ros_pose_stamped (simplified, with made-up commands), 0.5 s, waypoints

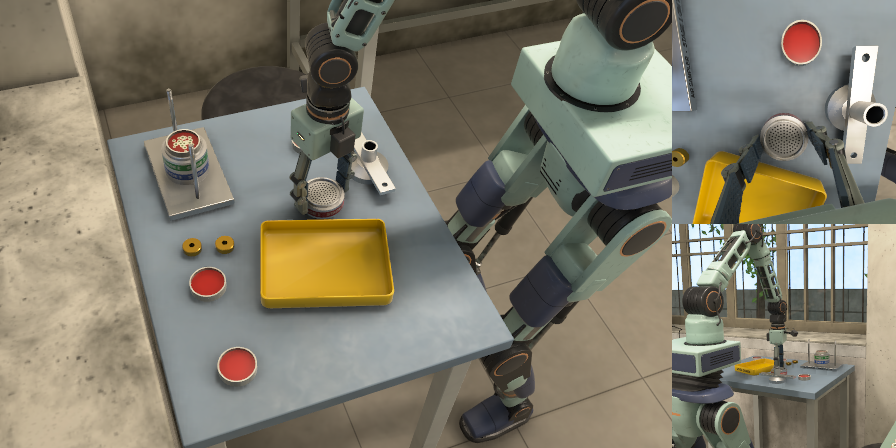R 451 -50 28, 0 0 -100, -95 -31 0, 72. Base. Camera 733 699 929, -24 -58 -78, -95 32 5
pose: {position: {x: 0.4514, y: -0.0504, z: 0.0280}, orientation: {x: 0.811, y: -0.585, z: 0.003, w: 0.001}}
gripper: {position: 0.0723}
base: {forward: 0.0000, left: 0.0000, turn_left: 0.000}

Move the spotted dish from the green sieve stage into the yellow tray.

pose: {position: {x: 0.4514, y: -0.0504, z: 0.0290}, orientation: {x: 0.811, y: -0.585, z: 0.003, w: 0.000}}
gripper: {position: 0.0911}
base: {forward: -0.0001, left: 0.0001, turn_left: 0.000}
